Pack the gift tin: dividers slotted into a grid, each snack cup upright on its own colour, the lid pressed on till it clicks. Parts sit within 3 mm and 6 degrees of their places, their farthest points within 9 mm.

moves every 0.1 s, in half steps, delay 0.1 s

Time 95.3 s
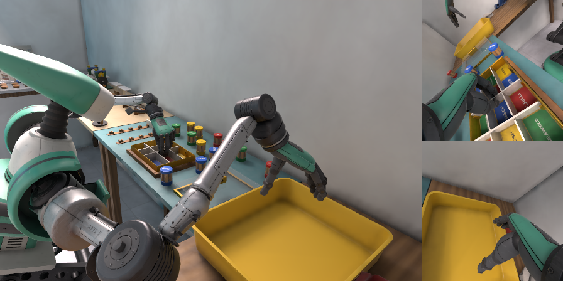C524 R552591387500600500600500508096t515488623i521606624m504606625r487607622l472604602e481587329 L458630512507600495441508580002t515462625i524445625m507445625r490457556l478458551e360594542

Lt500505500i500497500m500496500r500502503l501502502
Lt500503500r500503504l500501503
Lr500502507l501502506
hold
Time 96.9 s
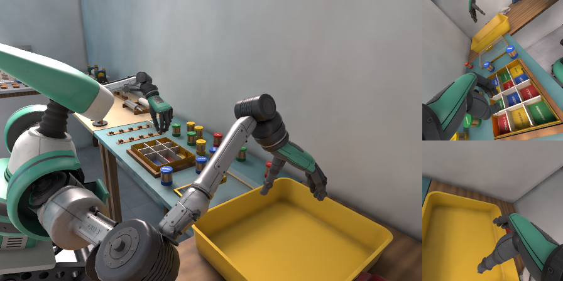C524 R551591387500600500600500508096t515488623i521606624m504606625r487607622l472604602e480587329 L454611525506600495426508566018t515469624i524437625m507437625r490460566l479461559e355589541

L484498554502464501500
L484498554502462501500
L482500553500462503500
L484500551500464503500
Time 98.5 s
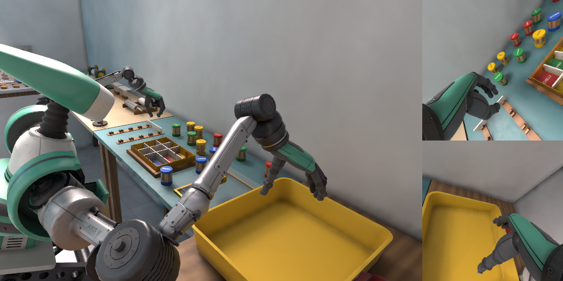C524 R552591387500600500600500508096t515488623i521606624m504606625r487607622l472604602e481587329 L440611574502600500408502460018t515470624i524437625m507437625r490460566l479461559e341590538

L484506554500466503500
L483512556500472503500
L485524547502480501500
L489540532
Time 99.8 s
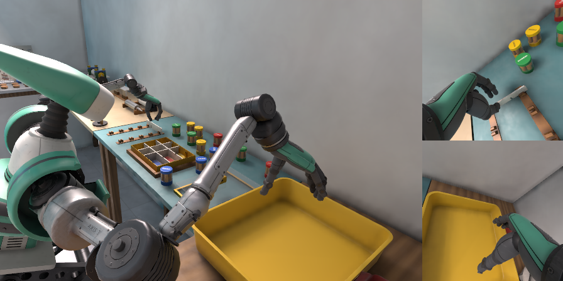C524 R552591387500600500600500508096t515488623i521606624m504606625r487607622l472604602e481587329 L435622590500600500422500438018t515470624i524437625m507437625r490460566l479461559e341592538

L498506499
L500514500
L500526500
L500532500t500498500i500503500m500503500
L500530500t500496500i500505500m500505500
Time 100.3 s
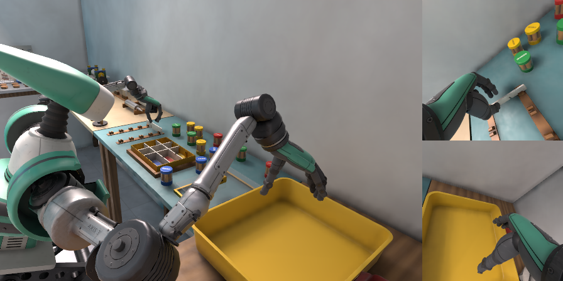C524 R552591387500600500600500508096t515488623i521606624m504606625r487607622l472604602e481587329 L435626590500600500422500438018t515469624i524437625m507437625r490460566l479461559e341593538

L501518498i500505500m500505500
L500508497t500497501i500506500m500505500
L498502499t500497501i500506500m500505500
Lt500496500i500506500m500505500
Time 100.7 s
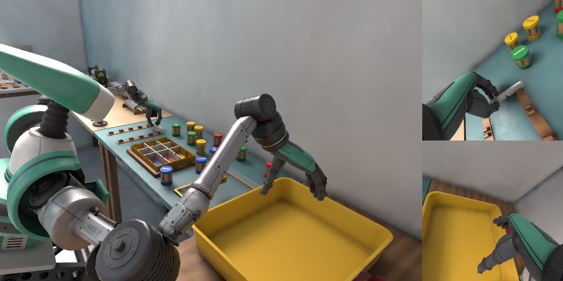C524 R552591387500600500600500508096t515488623i521606624m504606625r487607622l472604602e481587329 L435630590500600500422500438008t515466624i524443626m507443625r490460566l479461559e340594538

Lt500494500i499505500m500505500
Lt500494500m500504500
Lt500498499i499503499m499501499
L500498500t500494497i499505498m499503498r500500499l500500499
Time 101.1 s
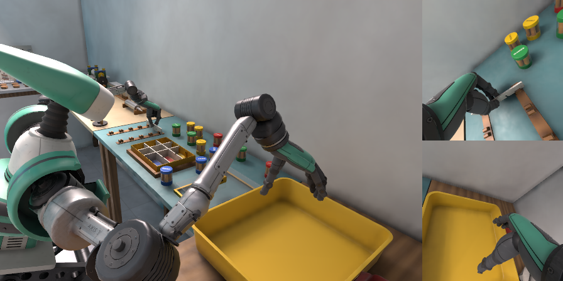C524 R552591387500600500600500508096t515488623i521606624m504606625r487607622l472604602e481587329 L435630590500600500422500438000t515462626i524447626m507447626r490460566l479461559e340594538

L500488500t501489495i498506497m499505497r500500497l500500497
L500472500t501488495
L501448493t501488496i498506498r500500497
L506430484r500500497l501499498e507480504
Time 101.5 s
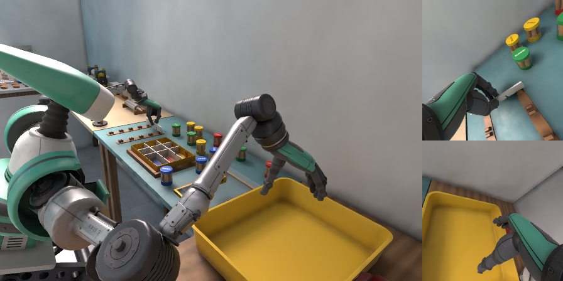C524 R552591387500600500600500508096t515488623i521606624m504606625r487607622l472604602e481587329 L435626590500600500422500438000t515461624i523448626m506448625r490460563l479460557e341593538

L514434465500510500500l501499498
L519450446500520500500i499507497r500500497l501499498
L522472435499528502500r500499497l500500498
L524484434499534502500
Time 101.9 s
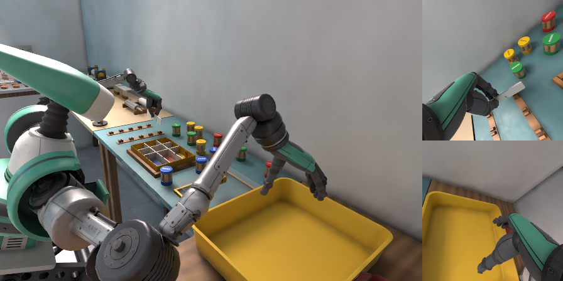C524 R552591387500600500600500508096t515488623i521606624m504606625r487607622l472604602e481587329 L438614582500600500417500444000t515462624i523448626m506448625r490460560l479460555e342590538

L525494435500538500500r500499497l500500498
L525498432500538500500
L525498432500538500500
L524500434498538499500r500499499l500499499
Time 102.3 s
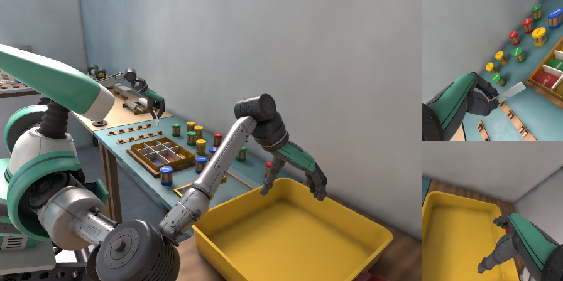C524 R552591387500600500600500508096t515488623i521606624m504606625r487607622l472604602e481587329 L443612568500600501405500468000t515462624i524449625m506448625r490459557l478459552e343590538

L524500434498538499500
L524498434499538502500
L524500434499538502500e519490505
L525500432498538499500
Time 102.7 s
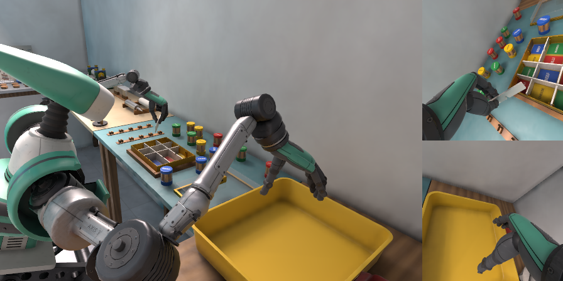C524 R551591387500600500600500508096t515488623i521606624m504606625r487607622l472604602e481587329 L448612553500600500400500496000t515462624i524449625m506448625r490458556l478458551e345590539

L525498432498536499500
L524500434500536500500
L524500434500538500500
L524500434499538502500
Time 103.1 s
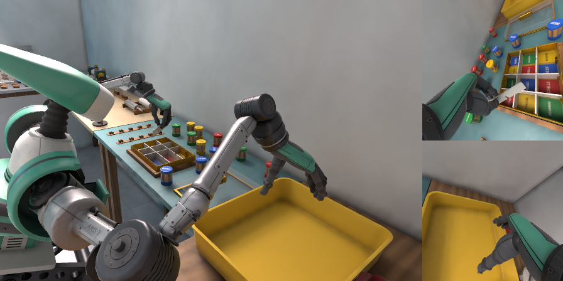C524 R552591387500600500600500508096t515488623i521606624m504606625r487607622l472604602e481587329 L454612537500600501404500528000t515462624i524449625m506448625r490458556l478458551e352588540

L525500432499538502500
L525498432500536500500e534490502
L522498433498536499500e538486501
L522498433498538499500
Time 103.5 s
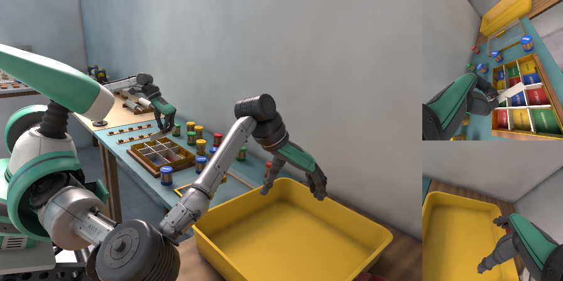C524 R552591387500600500600500508096t515488623i521606624m504606625r487607622l472604602e481587329 L459613524500600501414499551000t515462624i524449625m506448625r490458556l478458551e359587541

L524504434500538500500
L525508435500536500500
L524516437500528500500
L520524444500518500500
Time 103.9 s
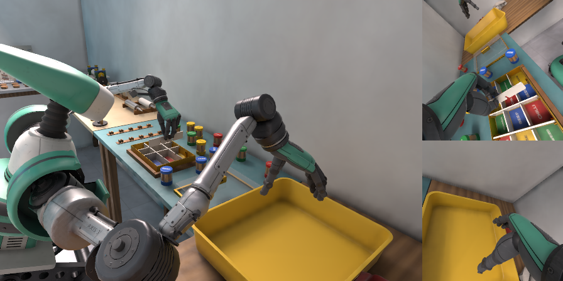C524 R552591387500600500600500508096t515488623i521606624m504606625r487607622l472604602e480587329 L464614507500600500433500575000t515462624i524449625m506448625r490458556l478458551e372587541

L512528463t501489497m500506497r500499499
L506526484
L501516496
hold
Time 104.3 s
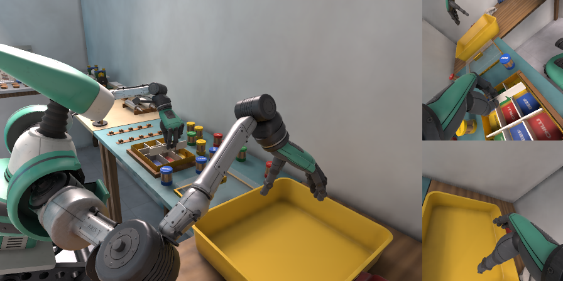C524 R552591387500600500600500508096t515488623i521606624m504606625r487607622l472604602e480587329 L467619500500600501438499578000t515462624i524449625m507448625r490457556l478458551e374588540

hold
hold
hold
L499500502498500499500
L497500500495498496500
